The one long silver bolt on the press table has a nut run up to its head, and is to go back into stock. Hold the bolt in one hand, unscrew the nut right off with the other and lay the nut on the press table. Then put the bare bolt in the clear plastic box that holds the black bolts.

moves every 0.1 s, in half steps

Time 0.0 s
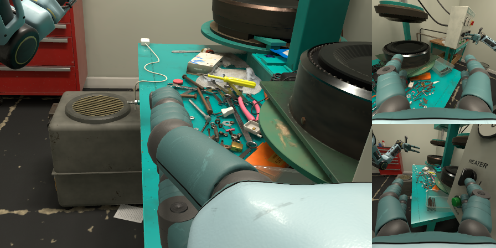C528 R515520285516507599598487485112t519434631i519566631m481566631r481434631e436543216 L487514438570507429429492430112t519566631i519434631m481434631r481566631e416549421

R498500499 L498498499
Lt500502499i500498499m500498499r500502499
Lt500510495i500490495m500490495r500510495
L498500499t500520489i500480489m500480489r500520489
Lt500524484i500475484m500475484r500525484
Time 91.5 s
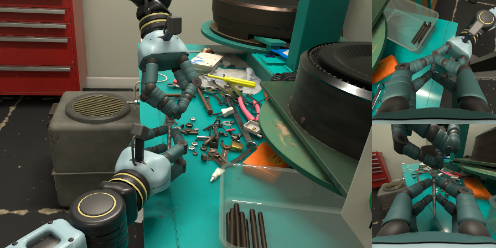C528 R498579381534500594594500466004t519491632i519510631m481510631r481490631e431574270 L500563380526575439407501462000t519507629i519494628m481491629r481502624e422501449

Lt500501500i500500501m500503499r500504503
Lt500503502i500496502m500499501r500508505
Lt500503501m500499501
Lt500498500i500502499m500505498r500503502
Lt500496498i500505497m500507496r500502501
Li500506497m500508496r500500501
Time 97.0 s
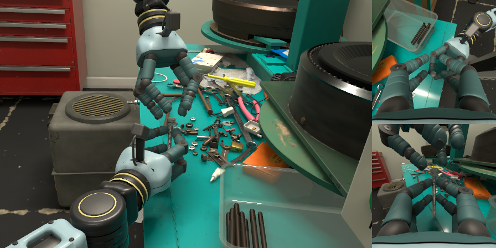C528 R498579381534500594594501466004t519491632i519511631m481510631r481490631e431574270 L499561380525575438407500462018t519517631i519483631m481479631r481521630e421500449

Lm500502500r500498500
hold
Lr500498500
Lt500495500i500504500m500504500
Lm500505500r500498501
Lt500495500i500504500m500505500r500497501
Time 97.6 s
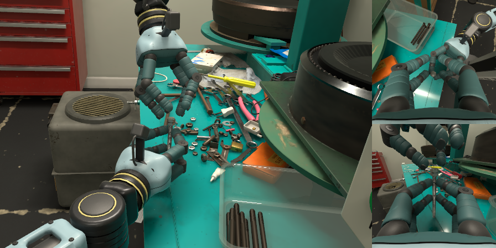C528 R498579381534500594594501466004t519491632i519511631m481510631r481490631e431574270 L499561380525575438407500463012t519514631i519485631m481483631r481518630e421499449

Lt500495500i500504500m500505500r500497501
Lt500495500i500504500m500505500r500495500
Lt500495500i500504500m500505500r500495500
Lt500495500i500504500m500505500r500495500
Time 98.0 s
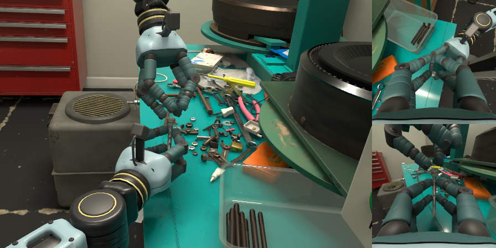C528 R498579381534500594594501466004t519491632i519511631m481510631r481490631e431574270 L499561380525575438407500463002t519508631i519490631m481489631r481514631e421499449

Lt500496500i500504500m500505500r500495500
L500500497i500504500m500505500r500495500
L500504497i500505500m500504500r500495500
L500508497m500503500r500495500
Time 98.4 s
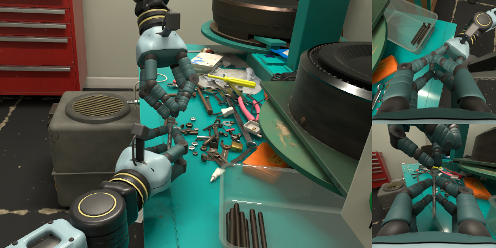C528 R498579381534500594594501466004t519491632i519511631m481510631r481490631e431574270 L499561380525575438407500463000t519506632i519492632m481494631r481509631e421500449

L498510499t500497499i500504499m500503499r500497499
L497512498t500495498i500506497m500505498r500495497
Lm500505498
Lr500494497
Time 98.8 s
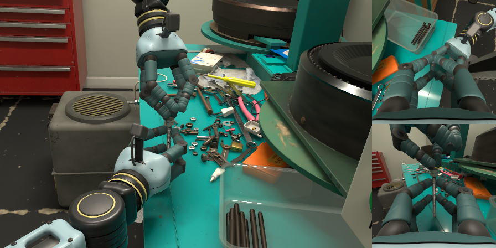C528 R497579381534500594594500466004t519491632i519511631m481510631r481490631e431574270 L499562380526575439407501462000t519505632i519493632m481496630r481509631e421500449

L498512499499500502500r500494498
hold
Lt500496498m500503499
Lr500494497
Rt500504498i500495498m500495498r500504498 Lt500497498i500505497
Rt500501500i500499500m500499500r500501500 Lr500495497
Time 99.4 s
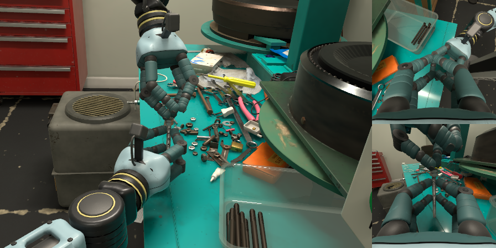C528 R497579381534500594594500466004t519491632i519510631m481510631r481490631e431574270 L499562380526574438407501462000t519505631i519493631m481497629r481509631e421500449

Rt500499500i500501500m500501500r500499500 Lm500502500r500495498
Rt500497500i500504500m500504500r500497500 Li500505498
Rt500494500i500506500m500506500r500495500 Lr500495498
Rt500493499r500493500 Lm500501500
Rt500495499m500503500r500495500 Li500504498r500495498
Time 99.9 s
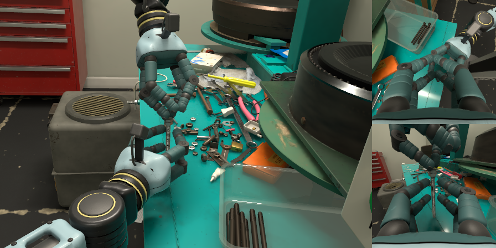C528 R498579381534500594594500466015t519484632i519515631m481515631r481485631e431574270 L499562380526574438407501462000t519505631i519492631m481498629r481510631e421500449

Rt500499499r500498500 Lt500498499
R498500493 Lr500495498
R490500474r500501500 L500508497
R481498447t500501500 Lm500499501
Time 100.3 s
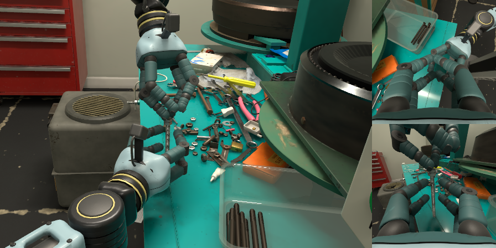C528 R497579381534500594594500466018t519483631i519517631m481516631r481483631e430574269 L499562380526574438407501462000t519505631i519492631m481498628r481510631e421500449

R472486414 L501506496r500495498
R466474399 L501506496
R472474419 Lr500496498
R483482453
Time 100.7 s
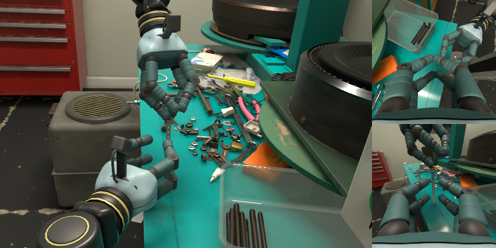C528 R493576366534500594594500466017t519483631i519517631m481516631r481483631e424572257 L499562380526574438407501462000t519505631i519492631m481498628r481510631e421500449

hold
R499496494
hold
Lm500499501
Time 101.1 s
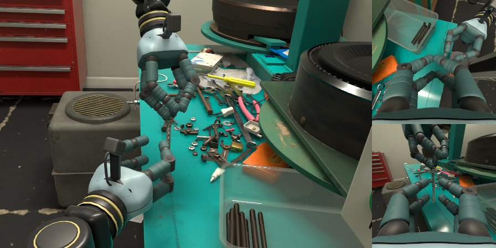C528 R492575364534500594594500466017t519483631i519517631m481516631r481483631e423572255 L500562380526574438407501462000t519505631i519492631m481498628r481510631e421500449

R508500516e503502522 Lt500498499
R536500593e534512596
R556496657
R541494653 L498508499
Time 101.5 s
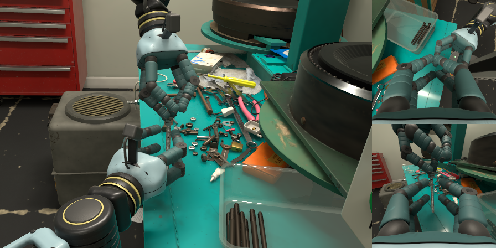C528 R497575378534499594594501466017t519483631i519517631m481516631r481483631e427573266 L499562380526575438407501462000t519505631i519493631m481497628r481510631e421500449

R506494582e536502557
R462498449e485500432 Lt500498499
R436498352
R450498350 Li500503499r500496499
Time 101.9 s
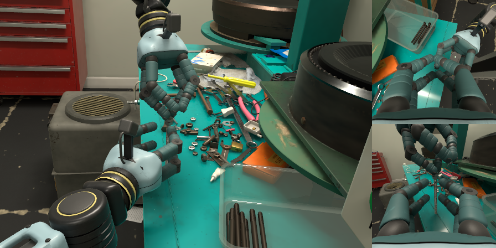C528 R494575377534500594594500466018t519483631i519517631m481516631r481483631e428573264 L500562380526574438407501462000t519506631i519493631m481498628r481510631e421500449

R486496422 Lm500498501
R536498554
R564498648 Li500503498r500497498
R547498650
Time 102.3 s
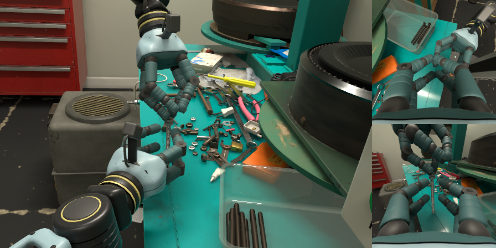C528 R496575375534499594594500466018t519483631i519517631m481516631r481483631e431574263 L499562380526575439407501462000t519505631i519492631m481497628r481510631e421500449

R508496580
R461498446 Lr500497499
R435498351e434488358
R452498349
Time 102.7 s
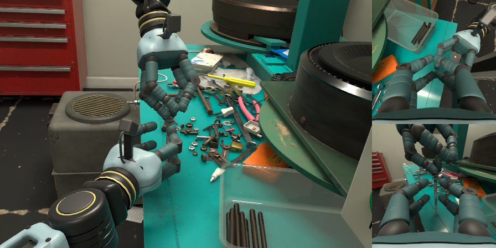C528 R493575373534500594594501466018t519483631i519517631m481516631r481483631e430574263 L499562380526574438407501462000t519505631i519492630m481497627r481510630e421500449

R487496420
R537498553
R562498647
R547498650
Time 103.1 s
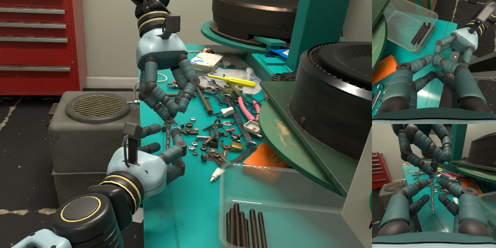C528 R498575379534499594594501466018t519483631i519517631m481516631r481483631e432574262 L499562380526574438407501462000t519505631i519492630m481497627r481510630e421500449

R508496580
R460498448
R435500351e437486358
R450500350
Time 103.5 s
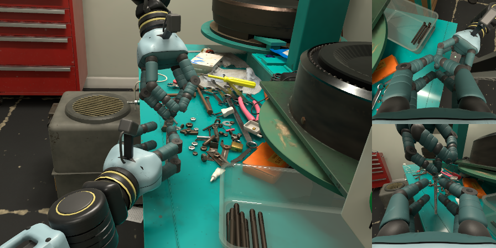C528 R493575373534500594594501466018t519483631i519517631m481516631r481483631e430574263 L499562380526574438407501462000t519505631i519492630m481497627r481510630e421500449

R487498420
R537498553
R562500647
R545498649
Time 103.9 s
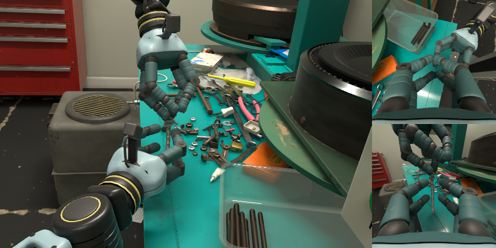C528 R498575379534499594594501466018t519483631i519517631m481516631r481483631e432574262 L499562380526574438407501462000t519505631i519492630m481497627r481510630e421500449

R508498580
R461500446
R438502350e438486356
R452500349e455484354
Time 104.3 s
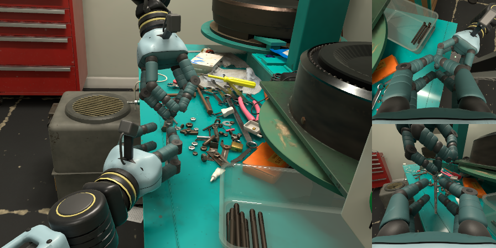C528 R493576372534500594594500466018t519483631i519517631m481516631r481483631e431574262 L499562380526574438407501462000t519505631i519492630m481497627r481510630e421500449

R479496401 Li500504499
R501496460 Lr500496499
hold
hold
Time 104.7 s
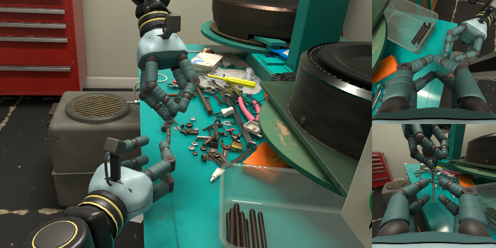C528 R492575365534500594594501466018t519483631i519517631m481516631r481483631e429572250 L499562380526574438407501462000t519505631i519492631m481497627r481510631e421500449

hold
R500500497
hold
hold
R532500585
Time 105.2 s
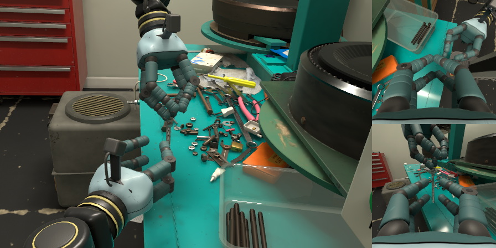C528 R492575364534500594594501466018t519483631i519517631m481516631r481483631e429572250 L499562380526574438407501462000t519505631i519492631m481497627r481510631e421500449

R556496657
R547492663 Lm500500501
R511494598
R465498464e459494468
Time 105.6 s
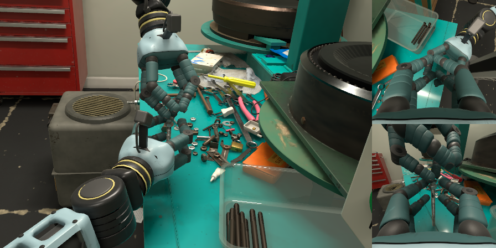C528 R499575385534499594594500466018t519483631i519517631m481516631r481483631e436574270 L500562381526574438407501462000t519505631i519492631m481497627r481510631e421500449

R435500356
R447498345
R484496408 Lm500499501
R534496540
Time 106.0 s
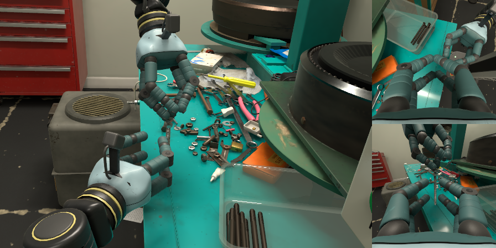C528 R491575367534500594594500466018t519483631i519517631m481516631r481483631e429572252 L499562380526575439407501462000t519505631i519492631m481497628r481510631e421500449

R563498642
R549498654
R510498593
R466500460 Li500503498r500497499
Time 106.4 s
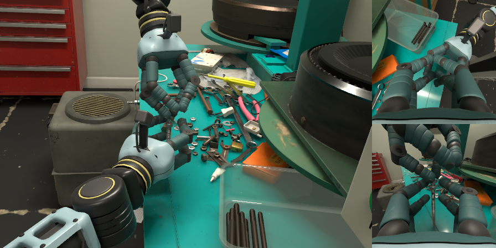C528 R499575386534499594594501466018t519483631i519517631m481516631r481483631e437574270 L500562381526574438407501462000t519505631i519492631m481497627r481509631e421500449

R436500356e441486359
R449498346e456484347
R483496409
R533498539
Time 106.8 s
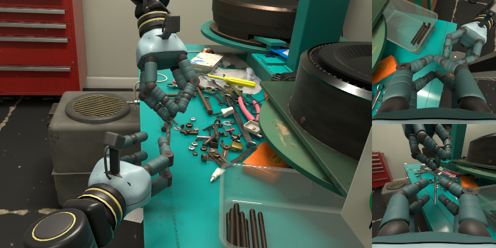C528 R491575368534500594594501466018t519483631i519517631m481516631r481483631e430573252 L499562380526575438407501462000t519505631i519492630m481497627r481509631e421500449

R563500642
R547498653
R510498593
R463500460
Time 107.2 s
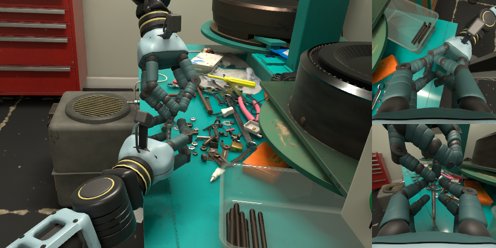C528 R498575386534499594594500466018t519483631i519517631m481516631r481483631e438574269 L500562381526574438407501462000t519505630i519492630m481497627r481509631e421500449

R437500355e446486357
R450498345
R484496408
R534498540 Lr500497499
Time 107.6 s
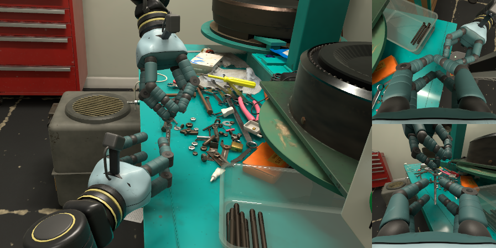C528 R491575366534500594594501466018t519483631i519517631m481516631r481483631e431573251 L499562379526575439407501462000t519505630i519492630m481497627r481509631e421500449

R563500642
R549498654
R510498593
R466500460
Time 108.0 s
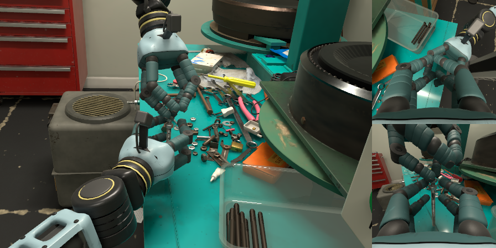C528 R499575384534499594594500466018t519483631i519517631m481516631r481483631e438574269 L500562381526574438407501462000t519505630i519492630m481497627r481509631e421500449

R437500355 Li500504499
R449500346e464482343
R483498409e492488407
R532498541
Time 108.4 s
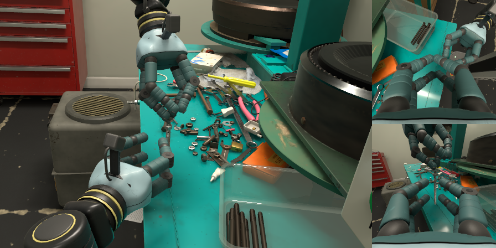C528 R491576366534500594594500466018t519483631i519517631m481516631r481483631e432573250 L499562379526575439407501462000t519505631i519492630m481497627r481510631e421500449

R563500642
R547498653
R512498591
R464500458
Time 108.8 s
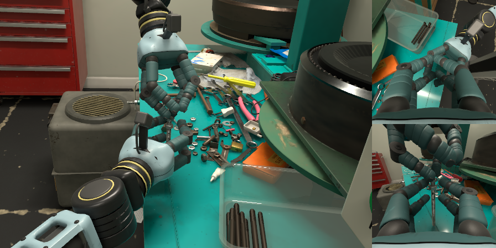C528 R499576384534499594594500466018t519483631i519517631m481516631r481483631e439575268 L500562381526574438407501462000t519505631i519492630m481497627r481510631e421500449

R437500355
R449500346
R483498409
R532498541
